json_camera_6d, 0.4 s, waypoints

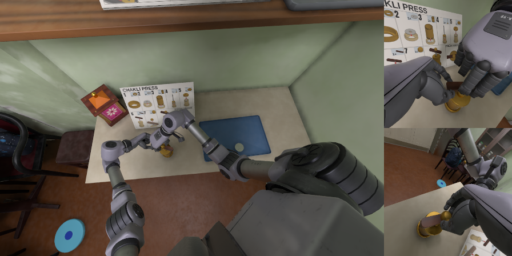R -160 99 756, 0 36 93, -85 49 -18, 27, tips 14 26 124, 22 69 125, 5 68 125, -11 40 59, -27 38 55. L -209 94 783, 69 44 58, -15 86 -48, 6, tips 15 -33 124, 22 -62 125, 5 -45 63, -12 -43 56, -28 -40 51. Base. Camera 913, 0 -36 -93
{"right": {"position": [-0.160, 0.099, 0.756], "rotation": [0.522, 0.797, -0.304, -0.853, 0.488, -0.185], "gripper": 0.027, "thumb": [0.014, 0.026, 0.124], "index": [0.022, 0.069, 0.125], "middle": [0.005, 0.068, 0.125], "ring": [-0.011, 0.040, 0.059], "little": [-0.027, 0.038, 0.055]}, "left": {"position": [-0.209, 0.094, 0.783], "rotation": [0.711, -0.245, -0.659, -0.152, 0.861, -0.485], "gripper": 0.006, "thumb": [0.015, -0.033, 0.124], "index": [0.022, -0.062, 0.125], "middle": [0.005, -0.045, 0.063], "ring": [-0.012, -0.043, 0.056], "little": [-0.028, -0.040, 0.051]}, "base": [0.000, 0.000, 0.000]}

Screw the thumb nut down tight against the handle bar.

{"right": {"position": [-0.161, 0.097, 0.755], "rotation": [0.966, 0.240, -0.099, -0.260, 0.900, -0.350], "gripper": 0.022, "thumb": [0.015, 0.029, 0.124], "index": [0.022, 0.065, 0.125], "middle": [0.005, 0.067, 0.125], "ring": [-0.011, 0.040, 0.066], "little": [-0.027, 0.038, 0.059]}, "left": {"position": [-0.210, 0.094, 0.783], "rotation": [0.711, -0.245, -0.659, -0.152, 0.861, -0.485], "gripper": 0.000, "thumb": [0.023, -0.066, 0.107], "index": [0.019, -0.028, 0.107], "middle": [0.005, -0.044, 0.063], "ring": [-0.012, -0.043, 0.056], "little": [-0.027, -0.039, 0.051]}, "base": [0.000, 0.000, 0.000]}
